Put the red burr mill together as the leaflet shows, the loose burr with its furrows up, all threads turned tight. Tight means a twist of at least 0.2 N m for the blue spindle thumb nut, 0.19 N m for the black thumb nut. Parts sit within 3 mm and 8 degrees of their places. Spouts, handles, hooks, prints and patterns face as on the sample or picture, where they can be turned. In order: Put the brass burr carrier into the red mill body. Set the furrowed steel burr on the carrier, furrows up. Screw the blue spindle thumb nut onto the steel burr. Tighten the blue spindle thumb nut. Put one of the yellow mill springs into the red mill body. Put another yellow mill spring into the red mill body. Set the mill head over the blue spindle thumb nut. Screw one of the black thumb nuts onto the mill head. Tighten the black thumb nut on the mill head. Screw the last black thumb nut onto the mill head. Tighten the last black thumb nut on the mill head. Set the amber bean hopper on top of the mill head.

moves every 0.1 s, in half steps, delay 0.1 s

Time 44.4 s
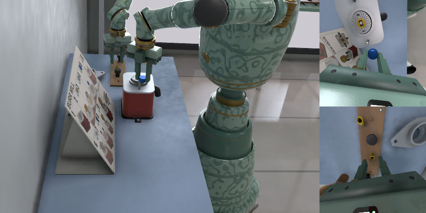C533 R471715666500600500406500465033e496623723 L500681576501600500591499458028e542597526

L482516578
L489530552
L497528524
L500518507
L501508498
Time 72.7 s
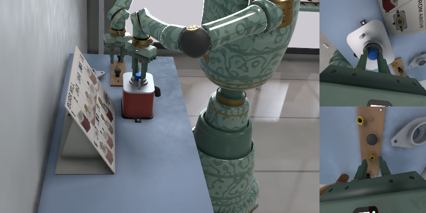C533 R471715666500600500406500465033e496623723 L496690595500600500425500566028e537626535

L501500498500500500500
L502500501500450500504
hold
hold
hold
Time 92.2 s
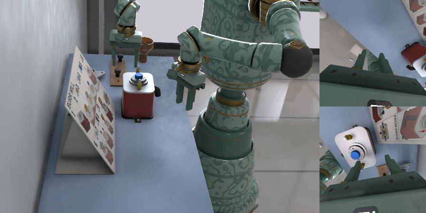C533 R482684601500600499400500499069e487613670 L534677528500600500439500580037e599615495

R435544575502508501500
R435548575502510501500
R436548573500508500500
R438550575500508500500
R438548575500508500500
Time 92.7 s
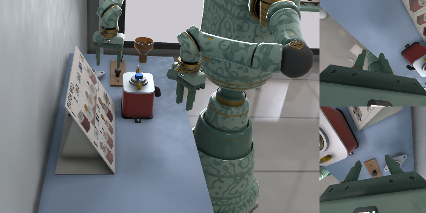C533 R465696621501600500400501507069e486618686 L534677528500600500439500580037e599615495

R438548575500508500500
R437548572500508500500
R441548569502508501500
R447542564501508503500
R460528546499506502500
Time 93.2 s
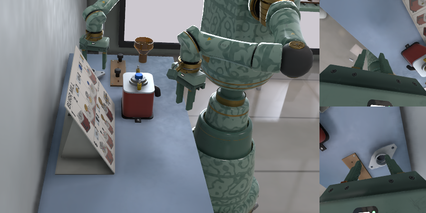C533 R449709641501600500401501514069e487625694 L534677528500600500439500580037e599615495

R476518528
R490506513500502500500
R498502503
hold
hold
hold
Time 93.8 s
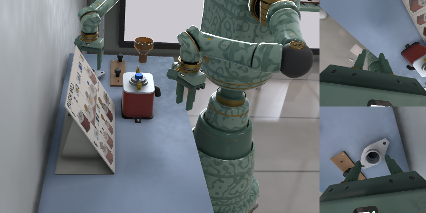C533 R444713646501600500401501517069e488628696 L534677528500600500439500580037e599615495

hold
hold
R501498498
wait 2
R502500501
R502506501
R502514501
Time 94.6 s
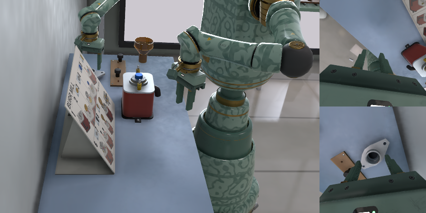C533 R444713646501600500401501517069e488628696 L534677528500600500439500580037e599615495

R500524500502500501500
R499528502
R499526502
R502518501
R500510500499500502500
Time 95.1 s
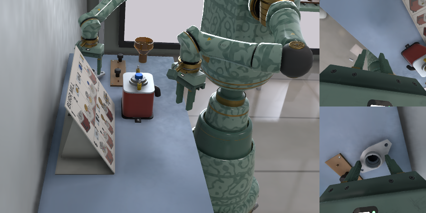C533 R444719646500600501401500517069e489632693 L534677528500600500439500580037e599615495

R500504500499500502460
R502502501500500500460
R502500501500500500460
R502500501500500500490
R502498501500500500490
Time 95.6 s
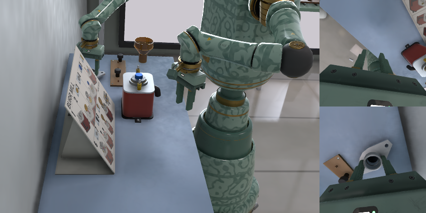C533 R444720646500600500401500517049e489632693 L534677528500600500439500580037e599615495

R502488501500500500490
R503474499500498500500
R512450488500492500500
R524432477500484500500
R544426459500474500500
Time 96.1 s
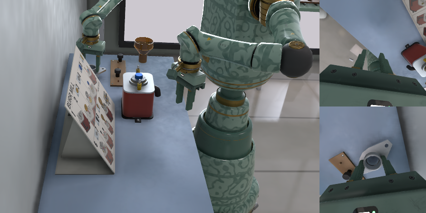C533 R446713645499600500401499513049e488629695 L534677528500600500439500580037e599615495

R561430443500462500500
R569432437500458500500
R569432437501456498500
R569432437501456498500
R570432435500456500500e495466469
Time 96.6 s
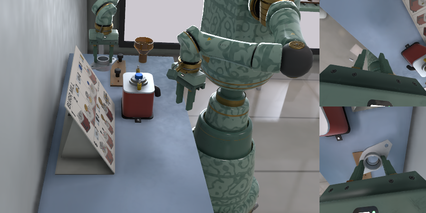C533 R461695629499600500402499478049e486618694 L534677528500600500439500580037e599615495

R570432435500456500500
R570432435500456500500
R571436433501456498500
R574442433501454498500
R579460429498452499500
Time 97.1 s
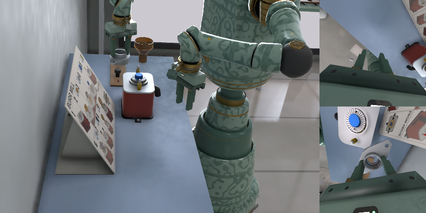C533 R479678612500600500419500442049e485608684 L534677528500600500439500580037e599615495

R580482427498450499500
R571506433500454500500
R556522447500464500500
R532534470500480500500
R511536490
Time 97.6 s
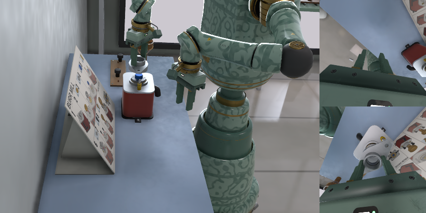C533 R497679595500600501447500415049e488606664 L534677528500600500439500580037e599615495

R502524501
R501508503498500499500
hold
hold
R500498500
R501500498
